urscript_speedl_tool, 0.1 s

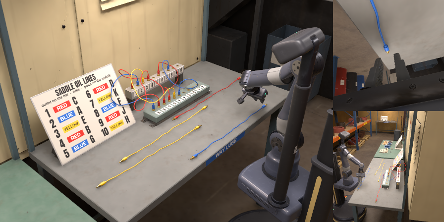R 458 1007 1671, 41 76 50, -77 0 64, 24. Base. Camera 1937, 0 54 84, 100 0 0

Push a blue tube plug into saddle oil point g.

speedl(in_tool([0.030, -0.015, 0.059, -0.10, -0.15, -0.09]), a=5)
rq_move(199)
set_base([0.000, 0.000, 0.00])
